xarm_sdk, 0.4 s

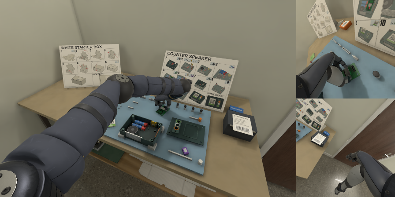R 500 -305 312, 0 0 -100, 100 0 0, 96, tips 15 -12 123, 21 106 124, 4 106 125, -13 107 122, -28 104 102. L 685 308 29, 0 1 -100, -16 -99 -1, 15, tips 15 -26 125, 15 -69 126, 7 -44 74, -10 -40 66, -22 -39 60. Base. Head 33 37. Camera 123 47 558, 67 43 -60, 54 -84 0
right.set_servo_cartesian([499.9, -304.7, 311.8, 180.0, 0.0, 90.0])
right.set_gripper_position(850)
right.move_thumb(14.9, -12.0, 123.1)
right.move_index(21.1, 105.6, 124.2)
right.move_middle(3.9, 106.3, 125.3)
right.move_ring(-12.5, 106.7, 121.6)
right.move_little(-28.1, 104.4, 102.2)
left.set_servo_cartesian([685.4, 308.4, 29.3, -179.5, 0.1, -9.3])
left.set_gripper_position(134)
left.move_thumb(14.9, -26.0, 124.8)
left.move_index(15.2, -68.7, 126.1)
left.move_middle(6.6, -43.5, 73.7)
left.move_ring(-9.7, -40.1, 65.7)
left.move_little(-21.5, -38.8, 59.5)
base.move(0.0, 0.0, 0.0)
head.move(33.0, 37.0)

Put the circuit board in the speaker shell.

right.set_servo_cartesian([500.1, -304.5, 311.8, 180.0, 0.0, 90.0])
left.set_servo_cartesian([685.4, 308.5, 28.5, -179.5, 0.2, -9.3])
left.set_gripper_position(0)
left.move_thumb(15.9, -41.0, 120.8)
left.move_index(17.3, -51.3, 121.7)
left.move_middle(6.6, -43.5, 70.7)
left.move_ring(-9.8, -40.0, 62.7)
left.move_little(-20.5, -38.8, 56.5)
head.move(32.8, 37.0)
